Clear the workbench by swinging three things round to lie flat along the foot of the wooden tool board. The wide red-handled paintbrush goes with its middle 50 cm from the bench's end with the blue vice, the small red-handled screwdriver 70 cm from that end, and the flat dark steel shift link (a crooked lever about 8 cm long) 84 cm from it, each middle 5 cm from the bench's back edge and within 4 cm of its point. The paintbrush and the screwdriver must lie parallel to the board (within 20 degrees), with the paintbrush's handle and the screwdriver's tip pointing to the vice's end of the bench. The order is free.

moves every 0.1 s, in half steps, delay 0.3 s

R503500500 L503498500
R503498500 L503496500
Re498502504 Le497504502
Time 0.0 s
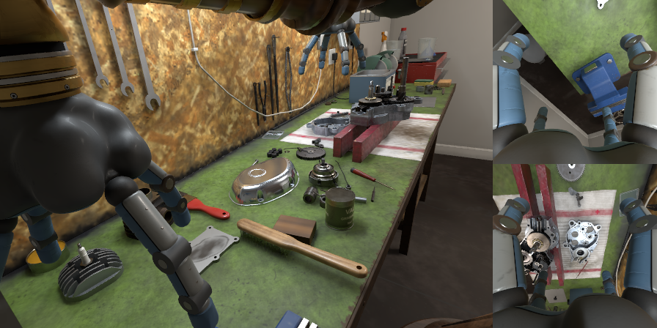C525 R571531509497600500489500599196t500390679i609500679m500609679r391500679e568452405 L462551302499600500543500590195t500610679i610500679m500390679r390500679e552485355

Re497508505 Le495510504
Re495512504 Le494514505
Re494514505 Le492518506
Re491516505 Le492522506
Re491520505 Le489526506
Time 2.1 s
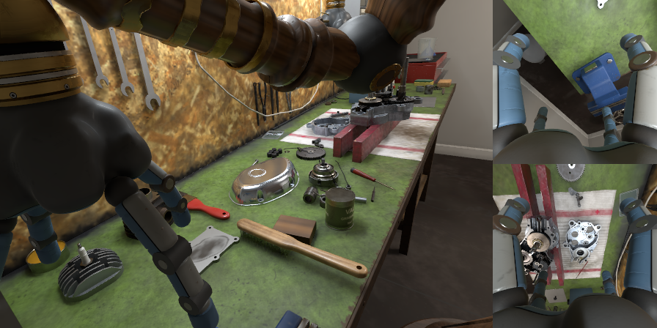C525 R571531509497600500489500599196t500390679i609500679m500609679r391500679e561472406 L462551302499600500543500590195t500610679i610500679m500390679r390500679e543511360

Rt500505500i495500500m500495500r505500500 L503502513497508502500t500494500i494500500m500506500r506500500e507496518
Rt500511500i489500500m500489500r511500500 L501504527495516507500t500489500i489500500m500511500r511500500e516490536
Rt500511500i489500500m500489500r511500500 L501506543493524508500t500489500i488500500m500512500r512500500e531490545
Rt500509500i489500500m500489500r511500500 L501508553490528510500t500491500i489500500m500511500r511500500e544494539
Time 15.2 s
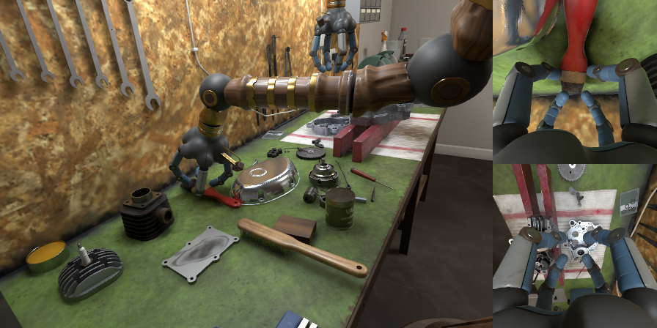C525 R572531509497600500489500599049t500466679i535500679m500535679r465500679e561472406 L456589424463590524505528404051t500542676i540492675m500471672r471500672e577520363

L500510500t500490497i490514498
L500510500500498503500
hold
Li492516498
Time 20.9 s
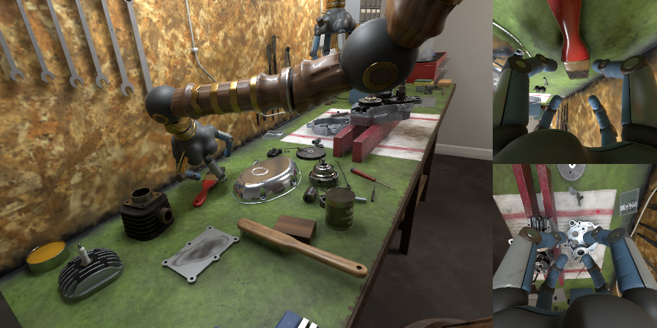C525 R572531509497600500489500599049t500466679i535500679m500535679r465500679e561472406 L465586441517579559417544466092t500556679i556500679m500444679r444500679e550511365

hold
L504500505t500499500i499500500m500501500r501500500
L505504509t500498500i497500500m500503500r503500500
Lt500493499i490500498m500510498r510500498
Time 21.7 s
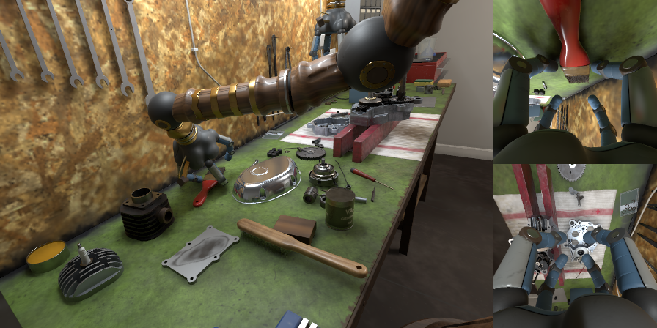C525 R572531509497600500489500599049t500466679i535500679m500535679r465500679e561472406 L465588442517579559417543466078t500550678i548500677m500452677r452500677e550511365

L508506497503498513500i488506497m500506499r506500499
L508508497504498515500t500487497i485509496m500507499r507500499e528514493
L508508497504500515500i484510495m500506499r506500499
L506508498i485512495m500504499r504500499
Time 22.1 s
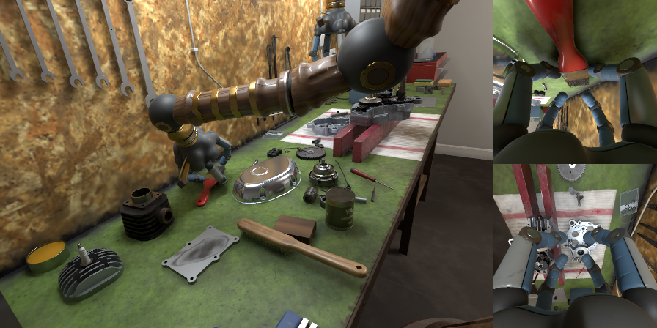C525 R572531509497600500489500599049t500466679i535500679m500535679r465500679e561472406 L465589442513579560415540466057t500544677i542494676m500468673r468500673e553514363

hold
Li488515496
Lt500489497i490516497m500499501r499500501
Lt500490497m500498501r498500501
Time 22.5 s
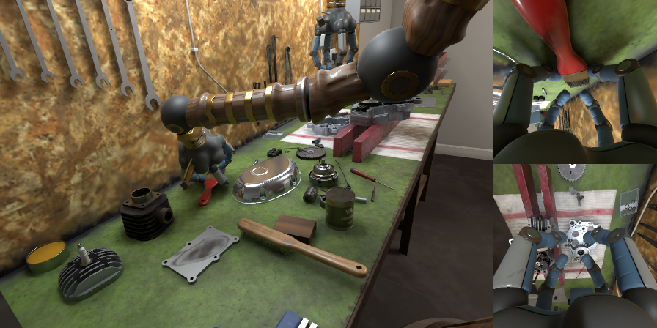C525 R572531509497600500489500599049t500466679i535500679m500535679r465500679e561472406 L465590441507579561412534467051t500543677i539492676m500473672r473500672e557516362

Lt500491497i491516498m500497502r497500502
L503506500503502500500t500492498i493516499m500496502r496500502
L500500503501506502500t500493498i494516499m500495502r495500502
L496494508501514504500i495515499
L490494513502522506500t500494498i495514499m500496501r496500501
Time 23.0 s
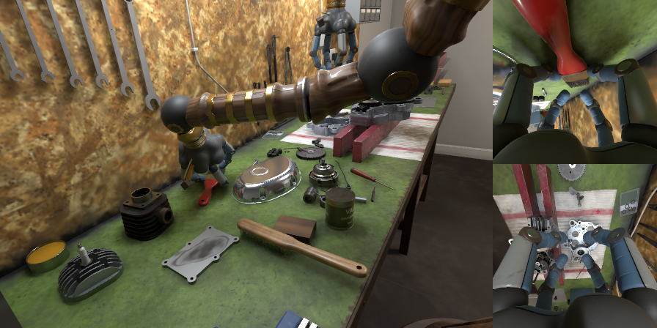C525 R572531509497600500489500599049t500466679i535500679m500535679r465500679e561472406 L465590442507579561412534467053t500543678i540492676m500471673r471500673e557516362

L488496514503526508500
L488496517505526509500t500491497i492513498m500500499r500500499
L490496516505528509500t500487495i490513496m500503499r503500499
L490498516505528509500t500485494i487514495m500506497r506500497
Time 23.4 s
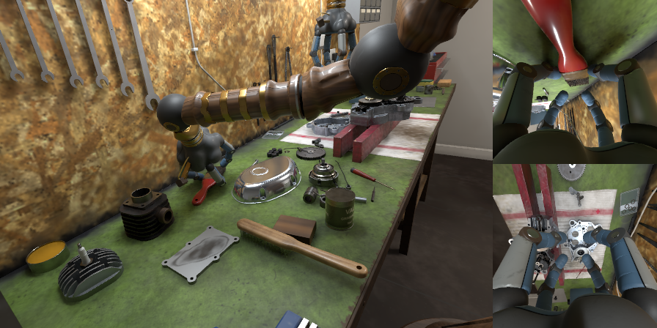C525 R572531509497600500489500599049t500466679i535500679m500535679r465500679e561472406 L464589444513578561407531481060t500545678i542495677m500466675r466500675e550512364

L488498514505526509500t500484494i486514495m500507498r507500498
L492500512503520508500t500487495
L495500509502516506500i486516495m500502499r502500499
Lt500488496i488516496m500499500r499500500
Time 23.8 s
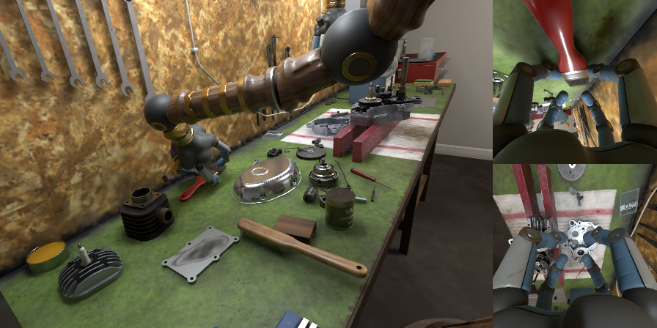C525 R572531509497600500489500599049t500466679i535500679m500535679r465500679e561472406 L462589448520578560403526499055t500544678i541494677m500469673r469500673e539505366

L503500500501502502500t500492498i492507498m500498501r498500501
L504496499t500497499i497504499m500500501r500500501
L506494501t500500499i501500500
L506494501t500501500i502500500m500499500r499500500
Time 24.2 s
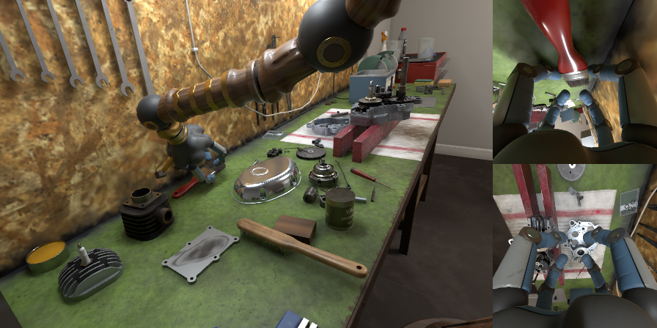C525 R572531509497600500489500599049t500466679i535500679m500535679r465500679e561472406 L460589449524578558403523509052t500544678i540494677m500472672r472500672e535502366

L503492500t500501500i502500500
Lt500502500i502501500m500497500r497500500
L504496499t500506499i506502500m500491501r491500501
Lt500506500i508504501m500483504r483500504
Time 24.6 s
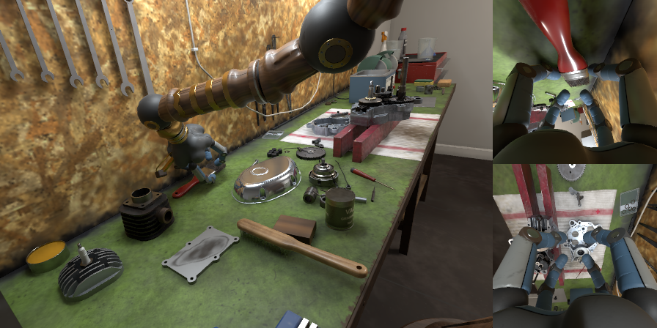C525 R572531509497600500489500599049t500466679i535500679m500535679r465500679e561472406 L461588450524578559403523509056t500547678i543493677m500471673r471500673e536503367

Lt500504501i507505502m500482505r482500505
Lt500501501i507505502m500485504r485500504
Li508505502m500491502r491500502
L503496498i509506502m500495501r495500501
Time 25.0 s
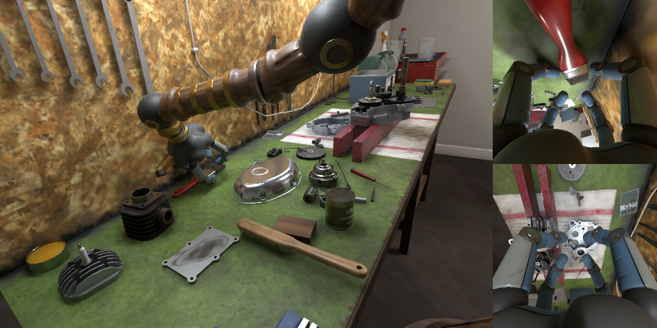C525 R572531509497600500489500599049t500466679i535500679m500535679r465500679e561472406 L461588450524577559403523509072t500552678i546495677m500460675r460500675e536503367

L507478489i510507502
L513456482t500497500i502504502m500502501r502500501
L527434476502498499500t500491500i490500500m500508500r508500500e545524502
L538422474502494499500t500488500i487498500m500511500r511500500
